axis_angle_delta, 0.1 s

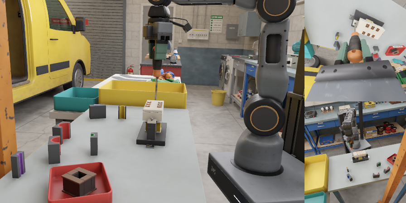R 363 -161 248, 0 1 -100, -28 96 1, 31. Base. Camera 535 723 298, -17 -96 -22, -98 17 4

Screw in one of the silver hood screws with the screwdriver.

position: 0.1 -0.1 -0.4; rotation: -0.01 0.02 -1.00 24.7; gripper: 0.0
base: 0.0 0.0 0.0
